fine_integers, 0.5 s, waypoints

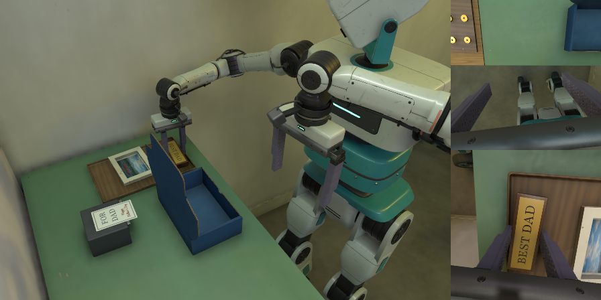R 359 -498 26, 0 0 -100, 97 -23 0, 50. L 389 83 330, 0 0 -100, 0 -100 0, 128. Base. Camera 887 445 895, -49 -61 -63, -78 63 0
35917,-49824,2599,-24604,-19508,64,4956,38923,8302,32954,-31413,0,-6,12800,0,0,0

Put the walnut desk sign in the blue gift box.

36758,-49954,5666,-24614,-19511,48,3900,38909,8279,32944,-31413,-1,-5,12800,1,3,-2
